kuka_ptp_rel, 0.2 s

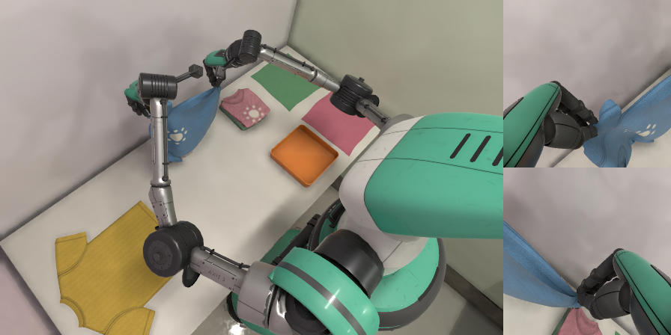R joints 73 26 -52 80 44 -80 32, 649 -114 267, 1 0 -100, 99 14 1, 0, tips 15 41 124, 21 51 126, 5 50 126, -12 46 122, -28 49 109. L joints 75 23 -43 81 41 -90 28, 637 116 333, 2 1 -100, -99 14 -1, 0, tips 15 -40 125, 22 -52 126, 4 -50 126, -12 -47 122, -27 -49 109. Torso joints 275. Base. Camera 140 344 992, 26 -39 -88, -71 -69 10

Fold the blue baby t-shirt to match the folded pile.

R: PTP_REL {A1 -2.86, A2 1.95, A3 -0.28, A4 4.32, A5 -1.41, A6 0.75, A7 2.23}
L: PTP_REL {A1 -3.90, A2 2.53, A3 0.29, A4 6.32, A5 -0.94, A6 0.17, A7 2.96}
L: GRIP(0.2)
